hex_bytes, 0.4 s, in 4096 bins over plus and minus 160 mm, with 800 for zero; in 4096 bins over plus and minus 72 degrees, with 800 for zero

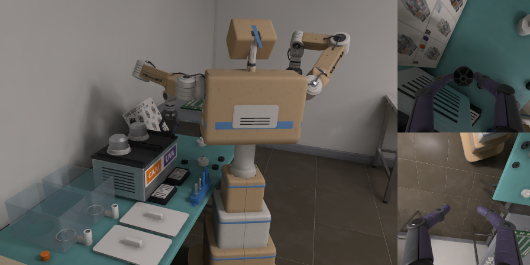R 529 446 1762, 1 100 9, -98 0 20, 52, tips 0 -35 146, 0 34 146. L -158 696 1762, -6 98 18, 96 1 27, 37, tips 0 26 146, 0 -27 146. Base. Camera 868, 1 37 93, 100 -3 0

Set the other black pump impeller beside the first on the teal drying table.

7FD7F780380080080096E800800800800800800746C0BA8A7FE7E0855D2C800800800800800800800800800
